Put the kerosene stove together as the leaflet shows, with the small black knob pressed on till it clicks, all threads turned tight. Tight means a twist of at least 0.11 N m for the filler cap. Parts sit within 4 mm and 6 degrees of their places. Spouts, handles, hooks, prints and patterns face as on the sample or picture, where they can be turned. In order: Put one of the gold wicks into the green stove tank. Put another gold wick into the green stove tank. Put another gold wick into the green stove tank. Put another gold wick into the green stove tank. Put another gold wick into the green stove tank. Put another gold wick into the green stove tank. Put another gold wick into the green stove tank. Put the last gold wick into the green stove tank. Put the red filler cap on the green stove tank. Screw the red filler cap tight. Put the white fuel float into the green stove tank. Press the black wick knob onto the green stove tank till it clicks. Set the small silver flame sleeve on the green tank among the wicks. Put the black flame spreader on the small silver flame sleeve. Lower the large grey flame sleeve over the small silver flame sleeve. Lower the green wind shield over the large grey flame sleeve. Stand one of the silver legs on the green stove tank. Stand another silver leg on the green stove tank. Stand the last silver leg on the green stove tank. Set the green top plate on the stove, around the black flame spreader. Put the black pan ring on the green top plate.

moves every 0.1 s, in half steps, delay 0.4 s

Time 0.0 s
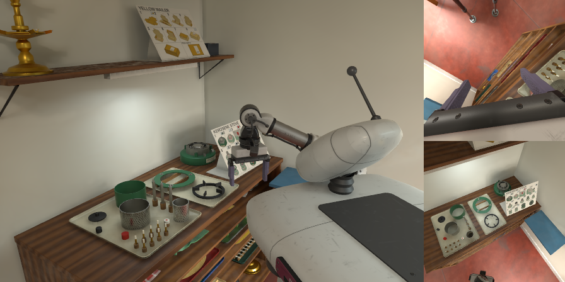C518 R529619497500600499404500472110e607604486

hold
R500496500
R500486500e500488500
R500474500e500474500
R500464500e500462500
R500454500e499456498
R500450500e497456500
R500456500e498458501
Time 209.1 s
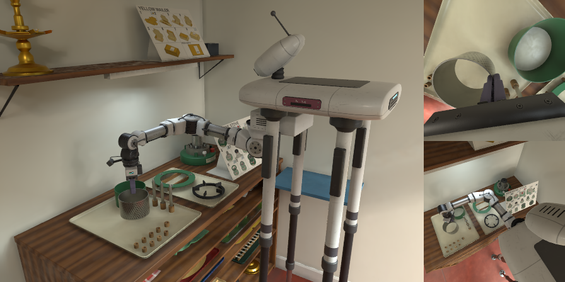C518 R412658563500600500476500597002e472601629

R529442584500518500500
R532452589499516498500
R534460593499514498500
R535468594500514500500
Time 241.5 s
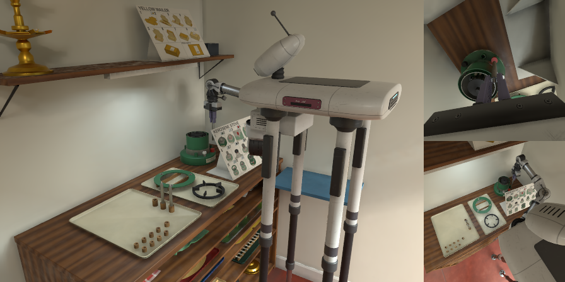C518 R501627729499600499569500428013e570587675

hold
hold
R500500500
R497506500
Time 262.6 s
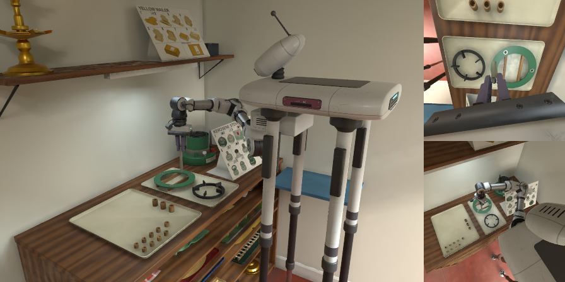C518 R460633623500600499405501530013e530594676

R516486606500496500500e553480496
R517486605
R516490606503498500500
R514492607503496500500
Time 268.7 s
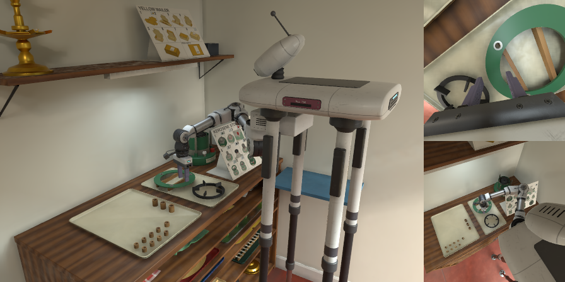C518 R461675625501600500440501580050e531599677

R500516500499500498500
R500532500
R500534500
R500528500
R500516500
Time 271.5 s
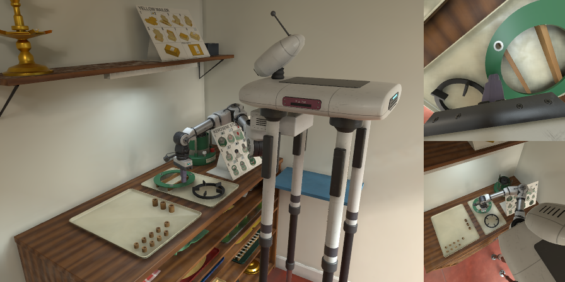C518 R461678625500600499441501581000e531600677

R500500500500500500540
R500500500500500500540
R500500500500500500540
R500500500500500500526
hold
R500502500
R500514500
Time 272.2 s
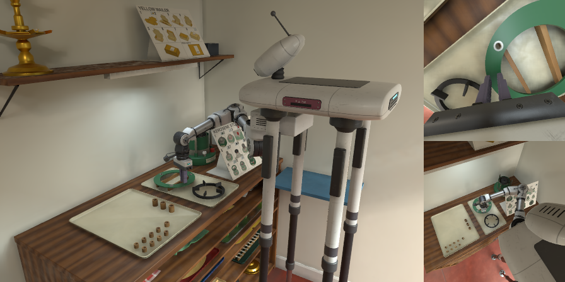C518 R461678625500600499441501581022e531600677

R500526500
R500530500
R499526498
R499514498
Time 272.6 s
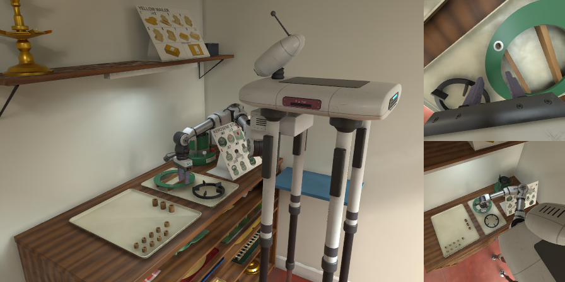C518 R461678625500600499441501581048e531600677

R500504500
hold
hold
R500500500500500500460
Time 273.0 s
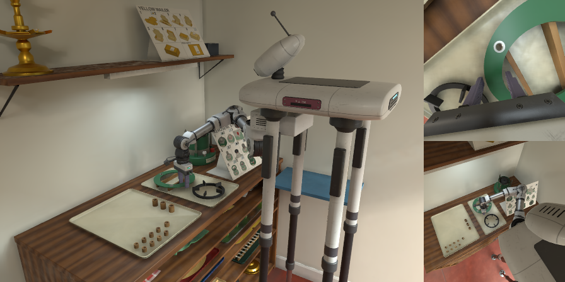C518 R461684625501600499441501581048e530603678

R500500500500500500460
R500500500500500500460
hold
R500500500500500500460
R500500500500500500490
R500500500500500500490
R500500500500500500490
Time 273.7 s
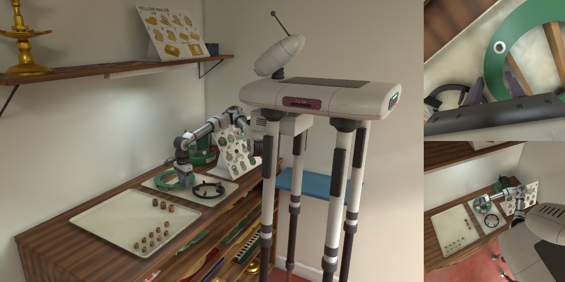C518 R461684625500600499441501581043e529603678

hold
R500498500
R500496500
R498492501
R498488501501500502500
R500488500
R500488500
R500490500
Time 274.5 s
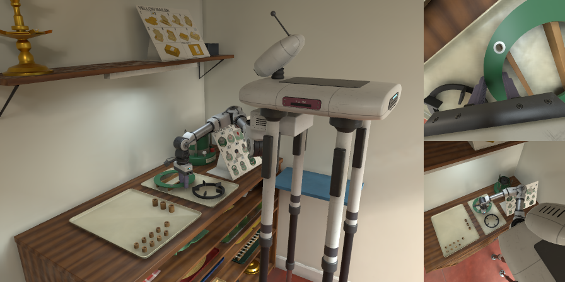C518 R461684624501600499441501581034e529603678

R500496500501500502500
hold
hold
R503480516501496502500
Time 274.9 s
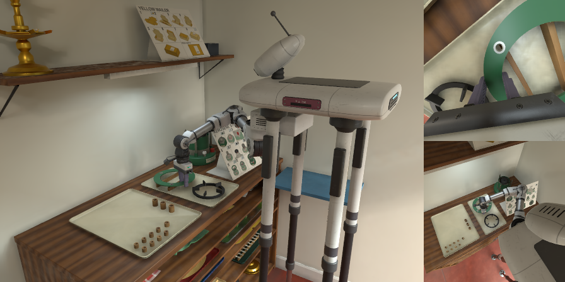C518 R461682625501600499441501581034e530602678

R508460533501492502500
R514442552501490502500
R516430563503486500500
R517424571503482500500
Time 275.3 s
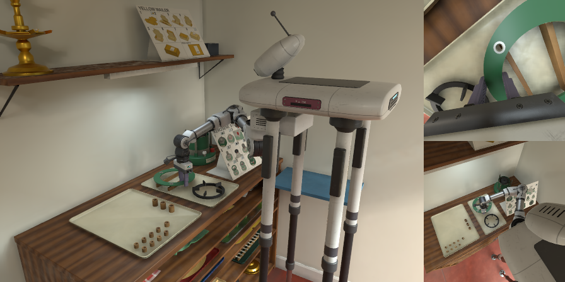C518 R461681625500600499441501580034e530602678

R518422572503480500500
R519422571500482500500
R519422571500482500500
R518424572503482500500
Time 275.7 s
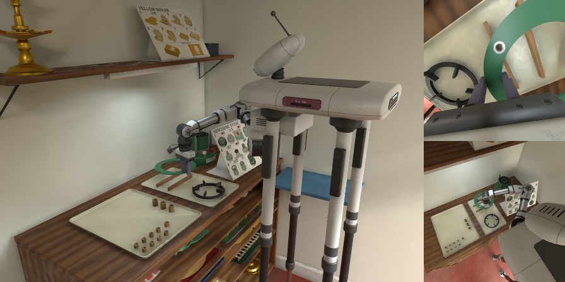C518 R464668637500600500433500574034e540596678

R519424574503486500500
R522428577501492502500
R523436581501498502500
R528450587500506500500
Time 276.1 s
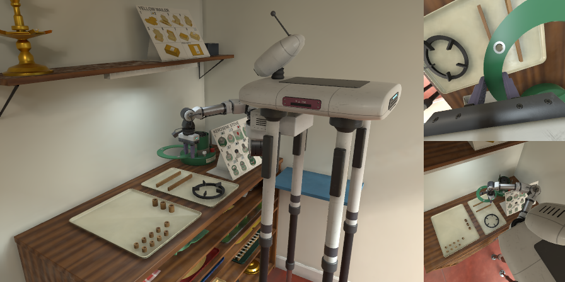C518 R468651652500600499423500564034e553591678

R532460591502514499500
R535470597503520500500
R536476599501520502500
R539484599501520502500
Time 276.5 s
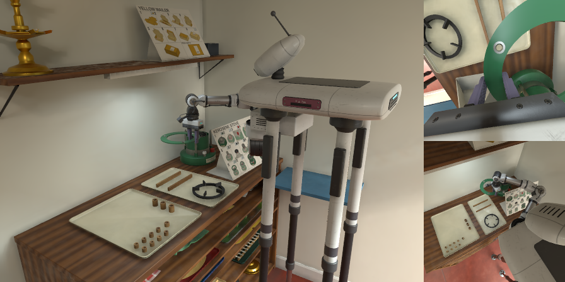C518 R474637669500600499420500560034e562587676

R538492597503522500500
R532506589503522500500
R529520576503518500500
R518530548503512500500
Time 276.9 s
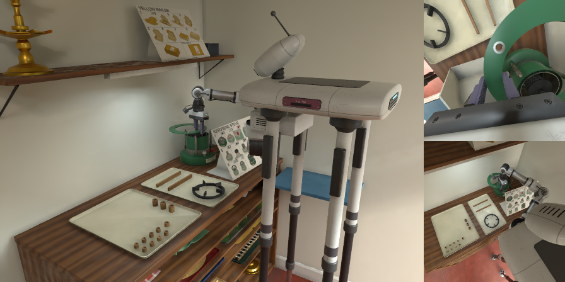C518 R482631690500600499429501570034e568587675

R509534522501508502500
R500520506
R500506500
hold
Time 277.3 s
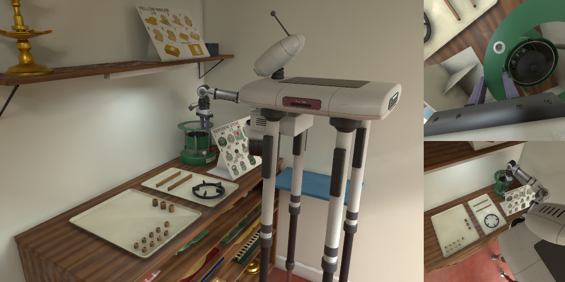C518 R489633708501600499440501580034e571588675

hold
R499510498
R499520498503500503500
R499522498
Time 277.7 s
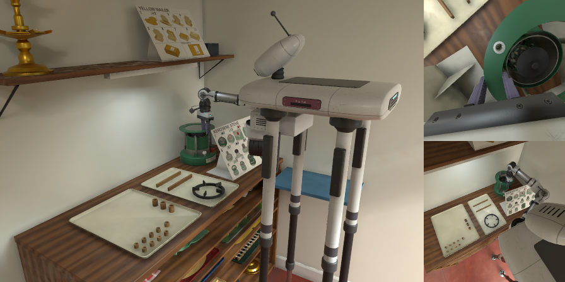C518 R490637709500600499442501581034e571591676

R500516500
R500514500
R500514500
R500514500
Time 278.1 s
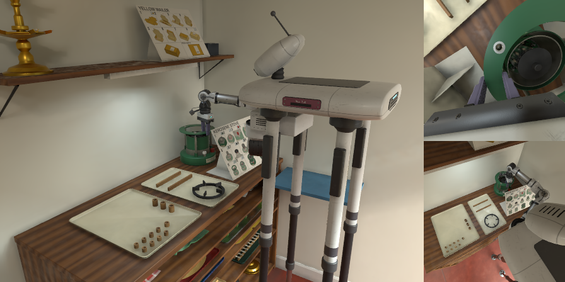C518 R489640709500600500442500581034e572592676

R500512500
R500508500
hold
hold
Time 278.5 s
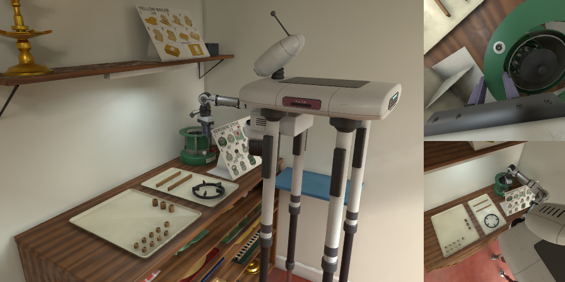C518 R489644709499600500442500581034e573594676

R500500500500500497510
hold
R500500500500500500500
hold
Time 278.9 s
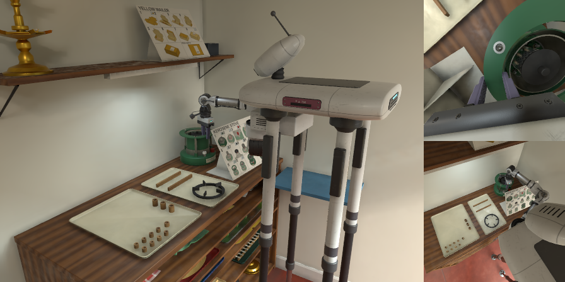C518 R489645709499600500442500581034e573595676

hold
hold
R500496500
R500478500
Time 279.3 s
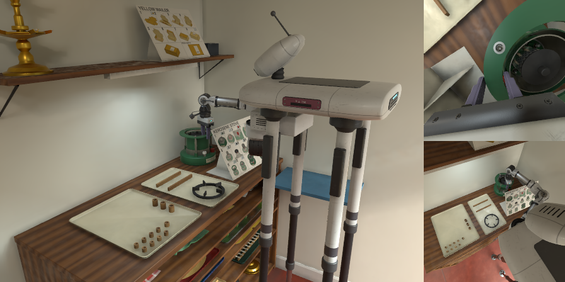C518 R489645709500600500442500581044e572595676

R499458496500502500500
R493452480500506500500
R487454458500510500500
R482468431500512500500
R477484411500514500500
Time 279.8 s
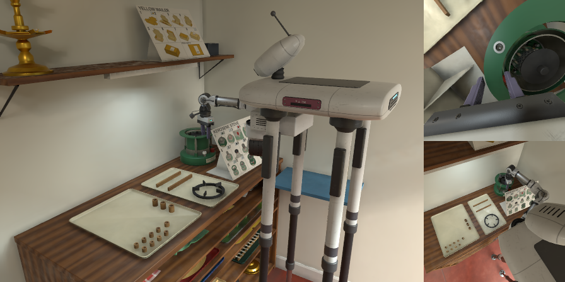C518 R490643709500600500442500581044e572594676

R477498401500516500500
R477508398500516500500
R481518397498514501500
R484526400498514501500
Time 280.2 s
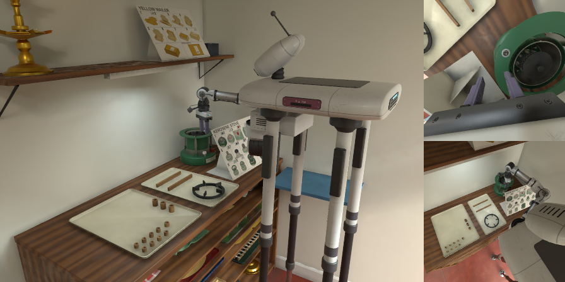C518 R487634700500600500447500585044e572588675

R488532401498516501500e484516509
R488536401500516500500e476530515
R489540403498516501500
R491542404498514501500
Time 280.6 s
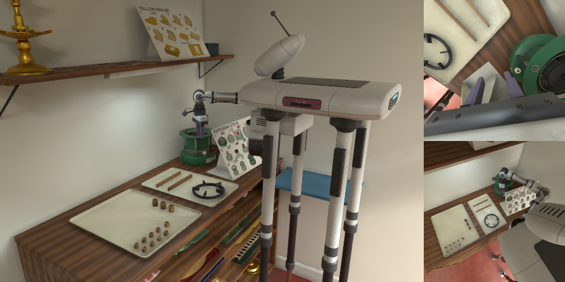C518 R482636678500600501457500590044e571584673

R496544405499514498500
R498546406499516498500
R498546406498516501500
R499548408498516501500e447502504
